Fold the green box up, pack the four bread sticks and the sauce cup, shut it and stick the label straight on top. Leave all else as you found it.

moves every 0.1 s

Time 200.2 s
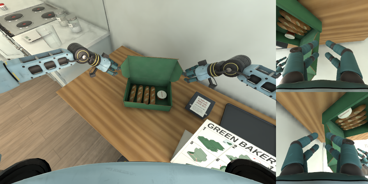C556 R568613353460577551422500438018t518483631i519517631m481516631r481483631e626560257 L471613365550577540438500578017t519517631i519483631m481484631r481517631e395556284 E500556

R479499504505493499500m500504500 L521499499504507499500
R481498507508486498500t500495500i500505500m500508500r500494500 L520498502508514499500t500505500i500495500m500492501r500506501
R484498509508479498500i500504500m500508500 L517498505508521499500t500504500i500496500m500492501
R489499510506474499500t500495500i500506500m500511500r500494500 L513499508506526499500t500505500i500495500m500490501r500506501
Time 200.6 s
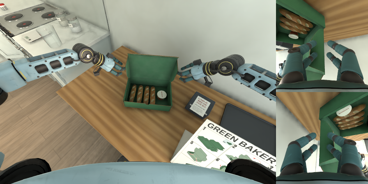C556 R563612356454574549432506427027t518478631i519521631m481521630r481478631e624562261 L477612366556574537451494587027t519522631i519478631m481479631r481522631e398557287 E500556

R492499512504469501500m500510501 L509499510504531498500t500504500i500496500m500490500r500504500
R495499513504467502500t500495501i500506500m500512501r500495500 L507499511503533497500t500505500i500495500m500489500r500505500
R495499514503465503500i500504500m500510501 L508499512503535496500i500496500m500490500
R494498513504465503500t500497500i500503500m500510501r500497500 L509499511503536496500t500503500i500496500m500491500r500503500
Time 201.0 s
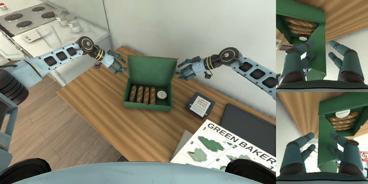C556 R561612359438572532462508408038t518473631i519527631m481530631r481473631e620566268 L480613369567572516484493598037t519527631i519473631m481470631r481527631e406563291 E500556

R492499508506464504500 L509499506505536495500
R491500502510464503500m500504501 L509501499508536494500i500499500m500497501
R489503494513466502500 L509502491512534494500m500499501
R489504488516469500500t500502500i500499500m500498500r500501500 L508504484516531496500t500499500i500502500m500502501r500499500
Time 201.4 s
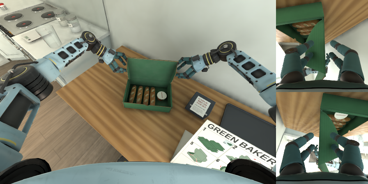C556 R558613360427567512499517401040t518472631i519528631m481534631r481472631e613570276 L482613369573568495522484596040t519528631i519472631m481466631r481528631e420566298 E500556

R489506480520475496500m500496500e502502497 L505506477520525498500m500504500
R491507474523481494500m500495500 L501508472524519500500i500501500m500505500
R493510470526489493500i500499500m500495500 L498511469526511500500m500505500
R494513469527494495500t500501500i500497500m500498500r500503500 L497513469527506499500m500505500
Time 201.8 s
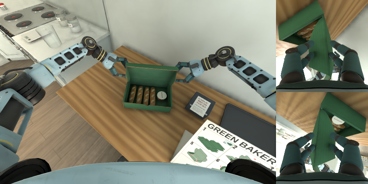C556 R556615353429568515520540411037t518474631i519527631m481530631r481473631e616570272 L483616362573569498540460583038t519527631i519473631m481470631r481528632e413568294 E500556

R495516470528498496500t500499500i500499500m500496500r500501500 L497516469528502497500m500505500e453510467
R496519472528499496500m500495500 L497518471528501496500m500505500
R497521474528499497500t500499500i500501500 L496520474528501496500r500498499
R498522476527499497500m500495499 L495522476527501496500r500497499
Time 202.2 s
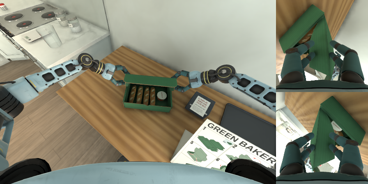C556 R555621345431563534523565427037t518473631i519526631m481528631r481472631e623569260 L482621354575564517539436566038t519527631i519473631m481473631r481529631e399571284 E500556

R500524479527500497500 L494523478527500496500m500504499
R502523481526500497500r500503499 L493523481526500497500r500496499
R503517487519501497500r500504499 L494517487519500498500r500495499
R503510492511501498500 Lr500494499
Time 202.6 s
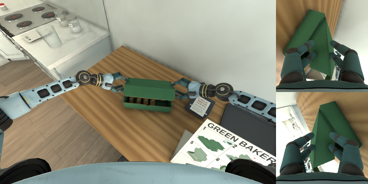C556 R555628341432554550525580446037t518473631i519527631m481526631r481471631e626568251 L481628350577555532537420547038t519527631i519473631m481475631r481529631e393576275 E500556

Rr500504499 L497504497505500499500
Rm500500501r500505499 Lm500499500r500493499
Rm500502500
Lm500498501r500493499
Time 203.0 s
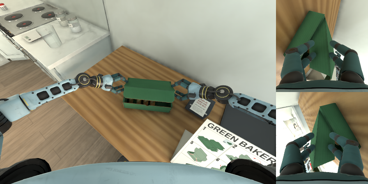C556 R556628340433553551525582448037t518473631i519527631m481525631r481473631e626568250 L480628349577554534537419545038t519527631i519473631m481475631r481528631e392577273 E500556

Rr500505500 Lr500493499
R500498500m500501500
R502490505496502500500 Lm500499500
R505479513490505501500
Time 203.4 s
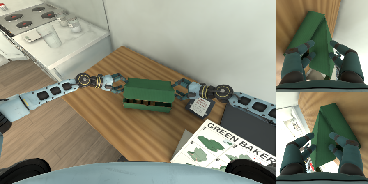C556 R556627341433555551524580446037t518473631i519527631m481526631r481476631e626568250 L480628349577554534537419545038t519527631i519473631m481474631r481527631e392577273 E500556

R504465524482510502500r500501499
R498458533474515503500r500498500
R475465536469519503500r500497500
R450478536466521502500
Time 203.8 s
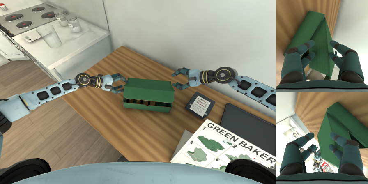C556 R553617351438565543512563423037t518473631i519527631m481527631r481475631e624567258 L480628349577554534537419545038t519527631i519473631m481473631r481527631e392577273 E500556

R430491534465522502500
R421499531466522502500e445513575
R424508522473518501500
R432516512481513501500 L498499498499500500500t500505500i500494500m500494500r500500499
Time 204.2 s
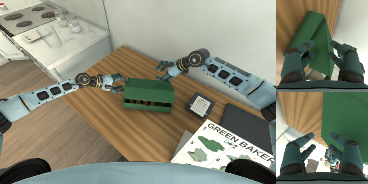C556 R531617360445577531493532406037t518473631i519527631m481527631r481474631e610572280 L480628349577554534537419545038t519527631i519473631m481473631r481527631e392576272 E500556

R447521502 L489498500494498500500t500516500i500484500m500484500r500512500
R461521496495504501500 L479496498486497500500r500515499
R477517494 L471495486475494501500r500516499
R488511494 L469495469465492501500r500511499
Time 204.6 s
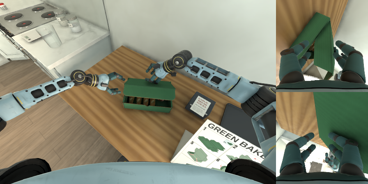C556 R519623359446579528489526404034t518473631i519523630m481527631r481474631e600575287 L474628347576559527535428560067t519542631i519459631m481459631r481541631e391574272 E500556

R495509494500500500500 L477497448459490502500r500504500
R497507495i500506501 L486499432456490502500
Ri500508502 L493501422455490502500r500498501
Ri500509502 L499502418456490502500
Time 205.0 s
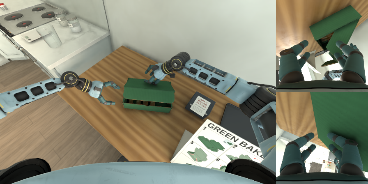C556 R518625359446580528489526404032t518473631i519521630m481527631r481474631e600575287 L469628327573568506527463589069t519543631i519458631m481458631r481543631e385568266 E500556

Ri500510502 L512501420460491503500
R499502497i500511502 L527498425466491505500
Ri500512502 L547496439477493509500e507499515
R500502497i500512502 L564493453488495511500
